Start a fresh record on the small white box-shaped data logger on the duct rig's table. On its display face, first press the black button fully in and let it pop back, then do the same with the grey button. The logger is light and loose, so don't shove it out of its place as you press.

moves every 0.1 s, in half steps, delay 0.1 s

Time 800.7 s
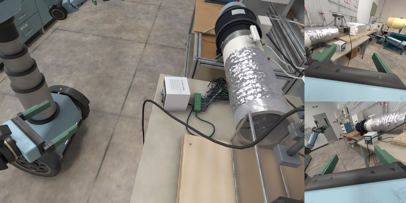C547 R447618336560507579579506439110e351614334 L460594475536508407407508464110e380632533

hold
L500502500
R500498500 L500506500
Re498508496 L500510500e500510500
Re497516495 L500514500e503518500
Re497518495 L500520500e503522500
Re497520495 L500524500e501524501
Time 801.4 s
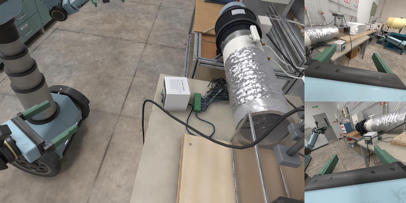C547 R447618336560507579579506439110e350617333 L460596475536508407407508464110e380635533

Re498522493 L500528500e501528501
Re497524492 L500532500e501532501
R500498500e498528490 L500536500e500536500
Re498530490 L500538500e500540500
Re499530489 L500540500e500540500
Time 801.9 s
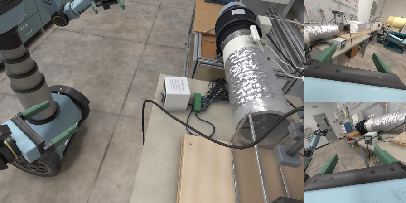C547 R447618337560507579579506439110e350624330 L460605475536508407407508464110e380644533

Re499528489 L500542500e500540500
Re501528490 L500542500e499540499
Re501528490 L500544500e499540499
Re501528490 L500544500e497540500
Re501528490 L500542500e500540500
